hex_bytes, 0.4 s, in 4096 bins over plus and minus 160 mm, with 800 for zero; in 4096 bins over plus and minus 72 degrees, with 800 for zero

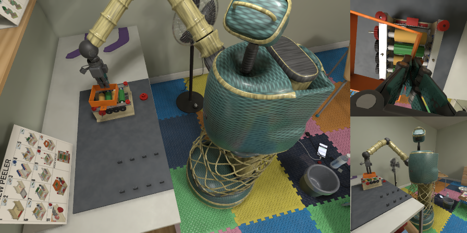R -429 805 822, 1 100 -1, -6 1 100, 2. Base. Camera 1012, -3 81 59, 100 4 0

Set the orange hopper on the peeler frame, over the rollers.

7F19459797F97F4701FF7800800800
